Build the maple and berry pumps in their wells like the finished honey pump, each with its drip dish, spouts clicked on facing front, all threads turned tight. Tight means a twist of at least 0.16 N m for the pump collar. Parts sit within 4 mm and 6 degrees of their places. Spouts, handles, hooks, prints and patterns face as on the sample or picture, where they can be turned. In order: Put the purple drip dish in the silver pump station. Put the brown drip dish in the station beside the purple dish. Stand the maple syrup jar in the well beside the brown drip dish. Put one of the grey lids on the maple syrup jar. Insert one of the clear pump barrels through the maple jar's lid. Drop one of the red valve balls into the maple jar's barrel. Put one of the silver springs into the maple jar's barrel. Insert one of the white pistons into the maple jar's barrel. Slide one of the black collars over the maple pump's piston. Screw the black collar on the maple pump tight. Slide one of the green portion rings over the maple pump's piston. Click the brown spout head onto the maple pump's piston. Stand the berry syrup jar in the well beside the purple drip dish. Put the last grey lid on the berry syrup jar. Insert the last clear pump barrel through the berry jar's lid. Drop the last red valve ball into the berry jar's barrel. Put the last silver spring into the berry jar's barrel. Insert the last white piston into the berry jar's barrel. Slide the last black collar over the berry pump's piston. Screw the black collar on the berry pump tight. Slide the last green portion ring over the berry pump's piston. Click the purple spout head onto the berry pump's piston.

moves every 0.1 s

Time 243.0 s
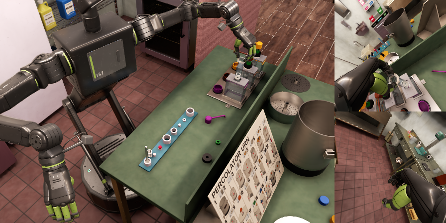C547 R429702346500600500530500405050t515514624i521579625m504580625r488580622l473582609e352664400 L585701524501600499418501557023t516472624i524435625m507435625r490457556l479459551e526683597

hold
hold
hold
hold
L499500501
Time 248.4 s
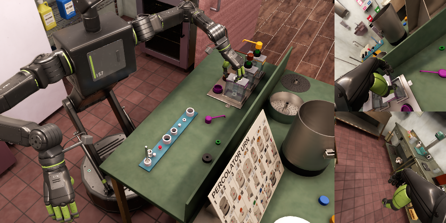C547 R429702346500600500530500405050t515514624i521579625m504580625r488580622l473582609e352664400 L572722511504600500417503556033t515477624i524429625m506429625r490460566l478461559e524684598

L463512465500502501500t500501500i500499500m501500500
L463513465t500494499i499503500m500503499r500500499
L462513465500501501500t500502500i500500501m500499500r500500501
L462513466500501501500i500501500
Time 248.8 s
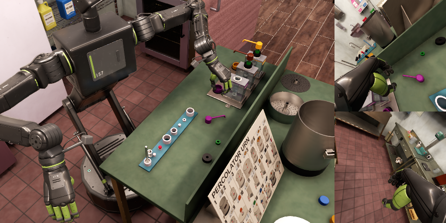C547 R429702346500600500530500405050t515514624i521579625m504580625r488580622l473582609e352664400 L558727497503600500418503558028t515473623i523430625m506431624r490460565l478461559e533676589

L462513466500502500500t500503501r500500501
L461513466t500502501
L461513467499501501500
L461513468499501501500
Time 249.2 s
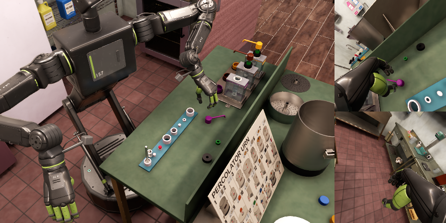C547 R429702346500600500530500405050t515514624i521579625m504580625r488580622l473582609e352664400 L542733482503600500420502560033t515477624i524430625m506429625r490460566l478461559e545667568

L461512469500501501500
L460512469500502500500
L460513469
L459513469500501501500e498504431
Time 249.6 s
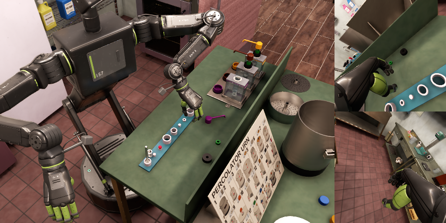C547 R429702346500600500530500405050t515514624i521579625m504580625r488580622l473582609e352664400 L524739468503600500421502561033t515477624i524430625m506429625r490460566l478461559e550666539

L459513470499501501500e492507434
L459513471499502500500e487509437
L459512472
L460512473500502501500
